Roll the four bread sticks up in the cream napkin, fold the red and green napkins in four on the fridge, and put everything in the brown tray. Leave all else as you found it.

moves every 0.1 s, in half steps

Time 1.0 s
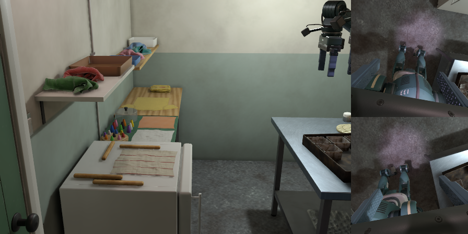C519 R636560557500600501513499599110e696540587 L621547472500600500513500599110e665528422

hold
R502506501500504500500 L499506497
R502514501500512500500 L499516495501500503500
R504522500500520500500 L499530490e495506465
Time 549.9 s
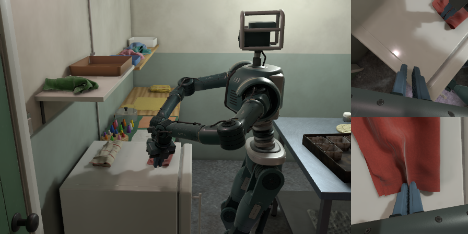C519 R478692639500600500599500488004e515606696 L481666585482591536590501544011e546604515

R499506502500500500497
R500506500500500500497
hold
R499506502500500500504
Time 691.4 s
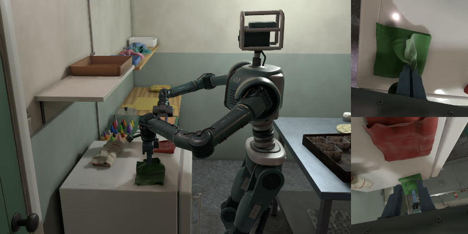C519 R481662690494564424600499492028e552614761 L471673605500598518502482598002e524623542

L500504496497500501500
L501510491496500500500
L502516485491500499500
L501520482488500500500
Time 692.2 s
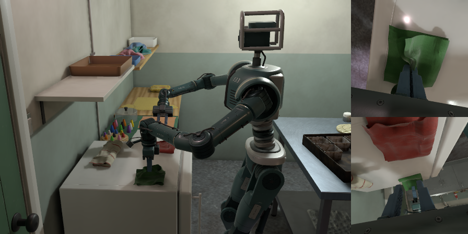C519 R481662690494564424600499492028e552614761 L471680599500600505502495600002e525624542

L500522484491500499500
L502524485490500501500
L501526487490500501500
L501524491491500499500
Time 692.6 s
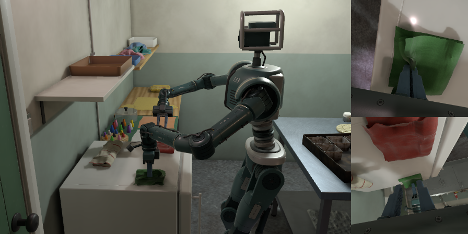C519 R481662690494564424600500492028e552614761 L471685596500600498502502600002e525625543

L500518493493500500500
L500514496496500500500
hold
hold
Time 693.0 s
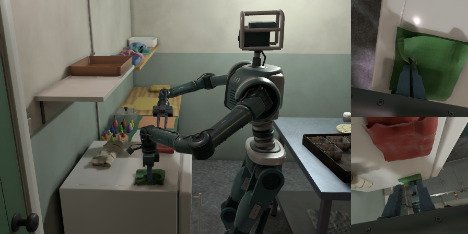C519 R481662690494564424600499492028e552614761 L471688595500600496502504600002e524626544

hold
L500500496499500502510
L500500493499500502520
L500500488
L500500484501500498523
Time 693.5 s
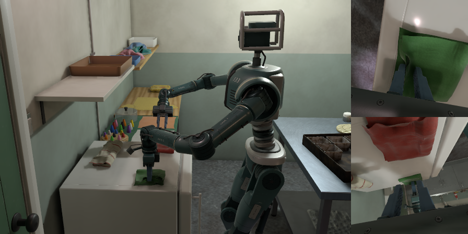C519 R481662690494564424600499492028e552614761 L471688594499600495502505600022e525626543

L499500481
L500498484500500500517
L501494487
L500486488500500500511
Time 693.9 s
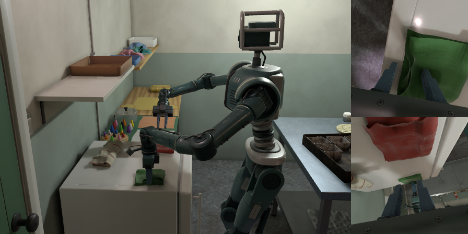C519 R481662690494564424600499492028e552614761 L471687590500600495502505600048e526625541

L500474493503500499500
L502462497503500499504
L508452502503502499500
L509446508504504500504e498476487
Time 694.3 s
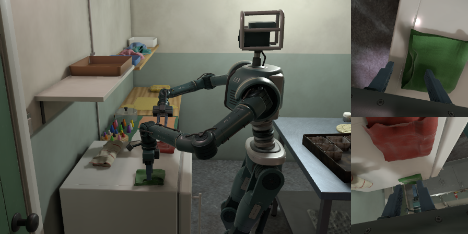C519 R481662690494564424600499492028e552614761 L472679589500600497502503600060e527623539

L513440517
L515434522503502499500
L516444521503502499500
L511458516503502499500
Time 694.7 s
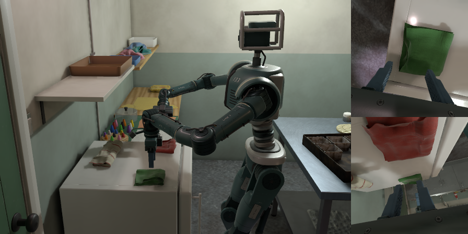C519 R481662690494564424600499492028e552614761 L475666593500600500504500600064e525618537

L507480509
L501494503500500500503
hold
hold
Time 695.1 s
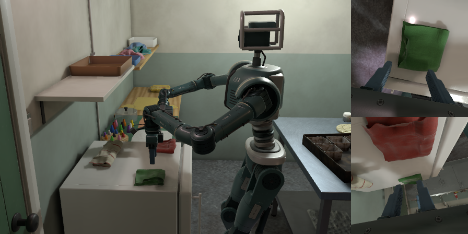C519 R481662690494564424600499492028e552614761 L476664594500600500505500600067e525617538

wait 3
R501500503 B500500501
R501500505 B500500503
R503500506500502500500 B500500504
R505500507 B500500505
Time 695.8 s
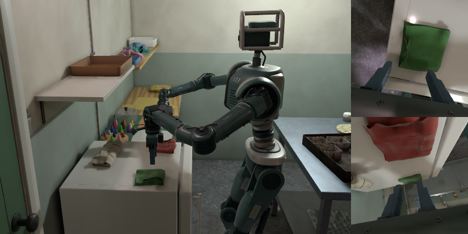C519 R481662690494564424600500492028e552613761 L476664593500600500504500600067e526617537

R506500510500502500500 B500500506
R506500513500504500500 B500500507
R505500515 B500500508
R507500516500504500500 B500500510
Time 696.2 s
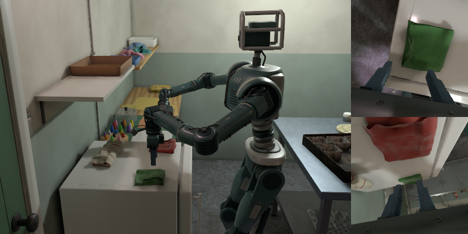C519 R481662691494564424600500492028e552613761 L477664591500600500502500600067e528617536

R508500518500504500500 B500500511
R508500521500504500500 B500500512
R510500522500506500500 B500500514
R512500523500506500500 B500500515
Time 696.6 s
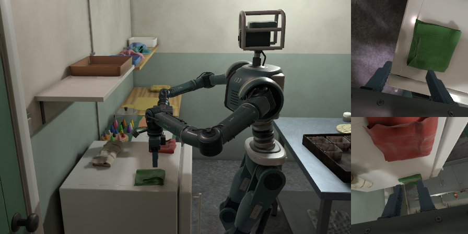C519 R481662691494564424600500492028e551612762 L479664586500600500498500600067e532617533

R512500523500506500500 B500500515
R512502528500506500500 B500500516
R513500529500506500500 B500500517
R514500531500508500500 B500500519
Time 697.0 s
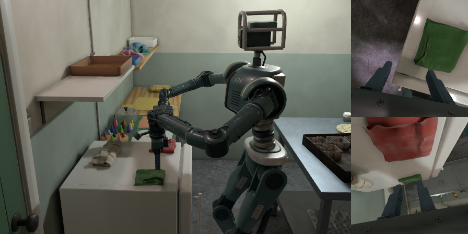C519 R481662691494564424600500492028e550610763 L482664581500600500493500600067e537617530

R514500531500508500500 B500500519
R516500532500508500500 B500500520
R515500534498508499500 B500500520
R516502535498508499500 B500500522
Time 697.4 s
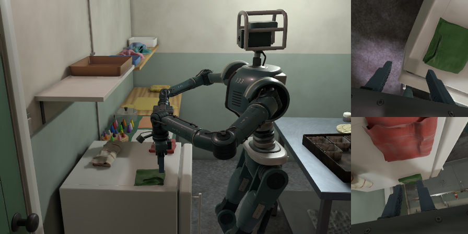C519 R481662691494564424600500492028e550608764 L485664574500600500488500599067e544617526

R516500535500508500500 B500500522
R517500538500510500500 B500500523
R517500538500510500500 B500500523
R517500538500510500500 B500500523
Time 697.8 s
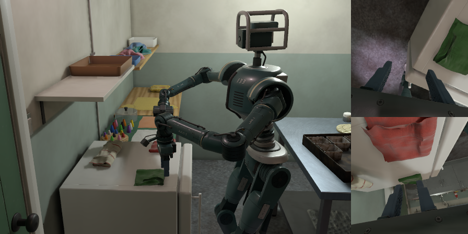C519 R481662691493564424600500491028e548604764 L490664566500600500481500598067e551617523

R519500539500508500500 B500500524
R518500541500510500500 B500500525
R518500541500510500500 B500500525
R520502542500510500500 B500500525
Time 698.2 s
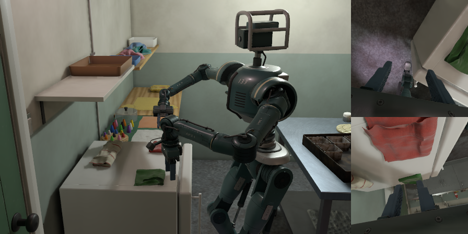C519 R481662691493564424600500491028e546599764 L496664558500600500474500596067e560617519

R520502542500510500500 B500500525
R521500540500510500500 B500500525
R518500541500510500500 B500500525
R520500542501510498500 B500500525
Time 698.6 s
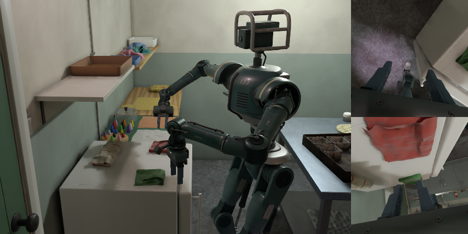C519 R481662691493564424600500491028e544593762 L502664550500600500466500594067e569617517

R520500542501510498500 B500500525
R518500541500510500500 B500500525
R518502541498508499500 B500500525
R519500539498508499500 B500500524
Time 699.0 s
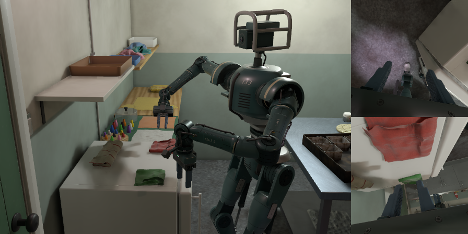C519 R481662691494564424600500491028e541587760 L509664543500600500459500591067e579617515

R519500539500510500500 B500500524
R519500539500510500500 B500500524
R517500538500510500500e533484508 B500500523
R515500537500508500500 B500500522
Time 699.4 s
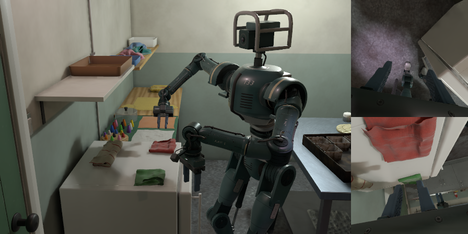C519 R481662691493564424600500491028e539582757 L516664537500600500453500588067e587617514

R516500535500508500500 B500500522
R516500535500508500500 B500500522
R514500531500508500500 B500500521
R514500531500508500500 B500500520
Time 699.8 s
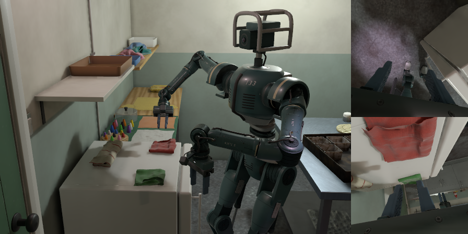C519 R481662691494564424600500492028e537579755 L523664532500600500447500585067e596617513

R514500531500508500500 B500500518
R514500531500508500500 B500500518
R513500529501506498500 B500500517
R513500526500506500500 B500500517
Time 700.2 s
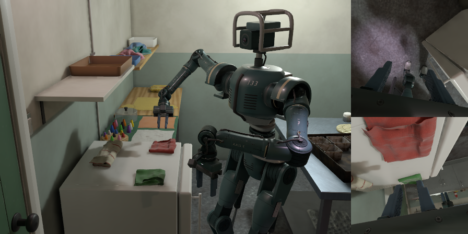C519 R481662691494564424600500491028e536576752 L529664528500600500443500582067e602617513

R509500524500506500500 B500500515
R510500522500506500500 B500500514
R508500521 B500500513
R509502519500504500500 B500500512
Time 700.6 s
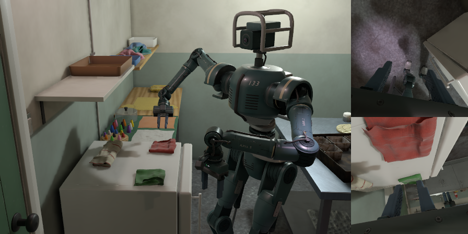C519 R481662691494564424600500492028e535575750 L534664525500600500439500579067e608617513

R508502518500504500500 B500500511
R507500516500504500500 B500500510
R506500513500504500500 B500500508
R506500510 B500500507
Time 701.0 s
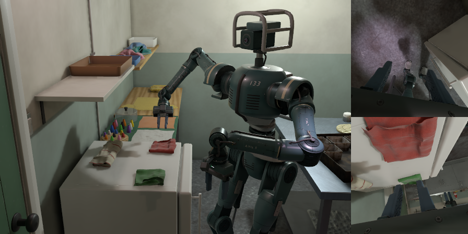C519 R481662691493564424600500491028e534574749 L537664523500600500437500578067e612617513

R504500509500502500500 B500500506
R502500508 B500500505
R501500505500502500500 B500500503
R502500504 B500500502
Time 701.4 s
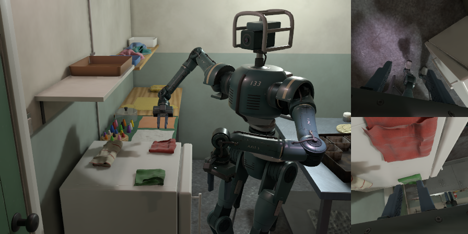C519 R481662691494564424600500492028e534573748 L539664522500600500436500577067e613617514

hold
hold
hold
R488502488507500500505
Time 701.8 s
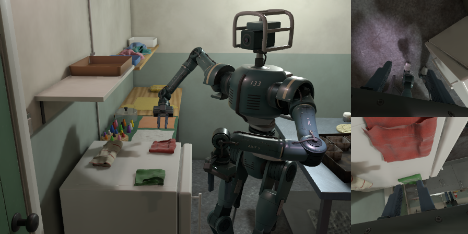C519 R481662691493565424600500491028e534573748 L539664522500600500436500577067e614617514

R477504475517500498515
R464506463525500496500
R454508457532502498512
R447508453532502498500
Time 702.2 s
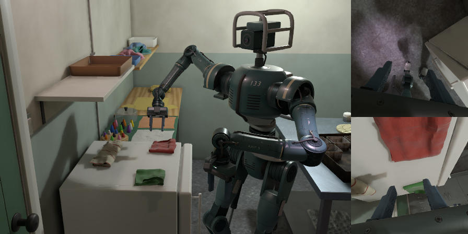C519 R473663682495579438600500491052e525570744 L539664522500600500436500577067e614617514

R446508454532502498511
R444506458532502498500
R444504458532500498512
R443506459532500498500
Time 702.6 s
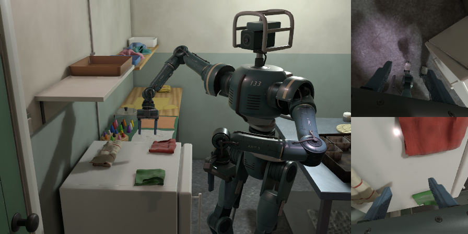C519 R461665673497591458600499492073e510570735 L539664522500600500436500577067e614617514

R442506461529500498512e450568482
R448504467523500500500e466608499
R457500479518502501500
R463500488515502502500
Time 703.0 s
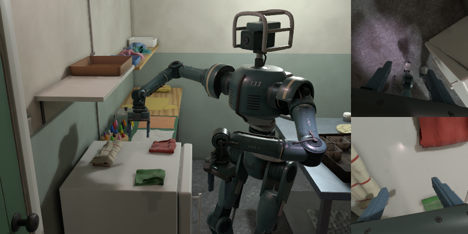C519 R451666666499596474600499492083e502590733 L539664522500600500436500577067e614618514

R467502490515502502500e499664478
R468504484513502501511e487626455
R459504476519500499500e469592431
R447506469524498498500e453574405
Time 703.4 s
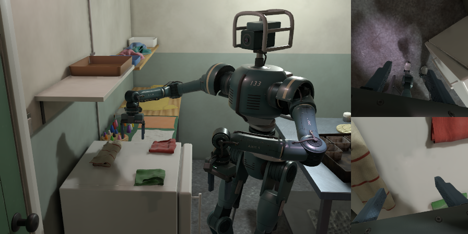C519 R443667663499599486600499490094e499618724 L539664522500600500436500577067e614617514

R441506466526498499504
R450504471523498500500
R464502481516500500500
R483500493
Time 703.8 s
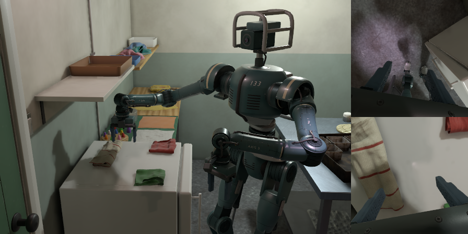C519 R434668658501600500600499490098e490625706 L539664522500600500436500577067e614617514

hold
hold
hold
R486502508500498500503
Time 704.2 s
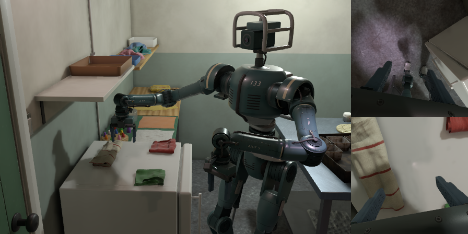C519 R433668658500600500600500490098e490625705 L539664522500600500436500577067e614617514

R469504517500498500507
R455510525500500500500
R447516527500500500504
R444522528
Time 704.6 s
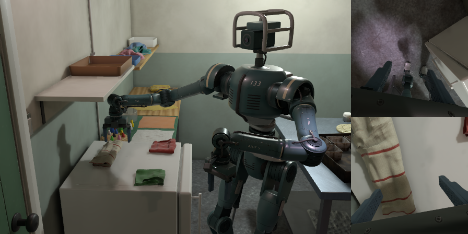C519 R424671663501600500600499491110e488624702 L539664522500600500436500577067e614617514

R447526527
R451532525
R456536523
R465534516
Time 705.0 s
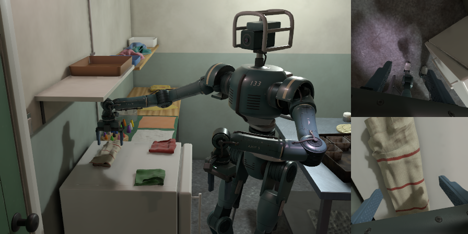C519 R413678669501600500600499491110e485622694 L539664522500600500436500577067e614617514

R478526510
R490514506
R496504502
hold
hold
